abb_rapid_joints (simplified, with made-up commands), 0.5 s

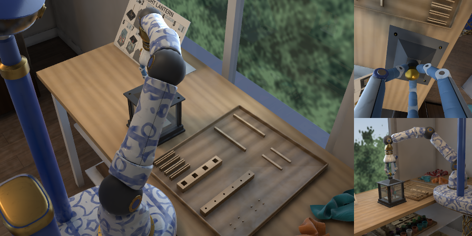R joints -14 38 52 79 -30 77 -100, 422 369 235, 0 0 -100, -97 25 0, 23, tips 0 -19 147, 15 9 146, -19 11 146. Torso joints 579. Base. Camera -212 -591 1135, 44 58 -68, 79 -61 0
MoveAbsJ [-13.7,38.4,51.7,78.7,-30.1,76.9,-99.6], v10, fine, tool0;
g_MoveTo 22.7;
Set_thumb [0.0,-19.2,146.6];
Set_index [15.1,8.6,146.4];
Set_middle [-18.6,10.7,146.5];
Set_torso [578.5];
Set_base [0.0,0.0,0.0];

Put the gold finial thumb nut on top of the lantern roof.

MoveAbsJ [-16.1,38.2,48.0,77.8,-27.8,76.2,-84.0], v30, fine, tool0;
g_MoveTo 7.3;
Set_thumb [-1.0,-4.7,139.6];
Set_index [-2.9,-0.4,136.4];
Set_middle [0.9,-1.8,135.0];
Set_base [0.0,-0.2,0.0];
